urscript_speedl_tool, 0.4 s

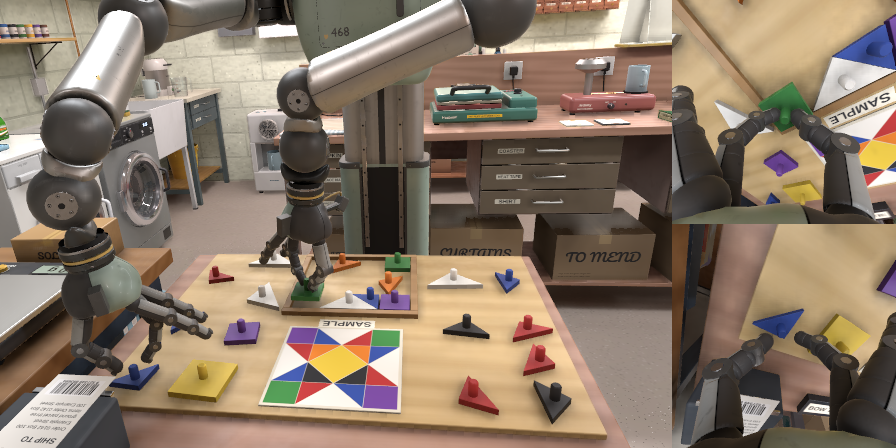R -302 390 552, 10 99 4, 92 -11 38, 22, tips 0 -21 144, 23 102 129, 0 19 147, -23 102 129. L -72 387 748, -7 99 8, 67 10 -74, 9, tips 0 16 145, 23 -95 136, 0 -11 147, -23 -96 135. Base. Camera 1243, -2 36 93, 100 6 0

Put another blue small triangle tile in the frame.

speedl(in_tool([0.000, -0.003, 0.031, 0.00, 0.00, 0.00]), a=5) # right
rq_move(210) # right
set_thumb([0.000, 0.000, 0.000]) # right
set_index([0.000, 0.000, 0.000]) # right
set_middle([0.000, 0.000, 0.000]) # right
set_ring([0.000, 0.000, 0.000]) # right
speedl(in_tool([-0.005, 0.006, 0.039, 0.00, 0.00, 0.00]), a=5) # left
rq_move(255) # left
set_thumb([0.000, 0.000, 0.000]) # left
set_index([0.000, 0.000, 0.000]) # left
set_middle([0.000, 0.000, 0.000]) # left
set_ring([0.000, 0.000, 0.000]) # left
set_base([0.000, 0.000, 0.000])
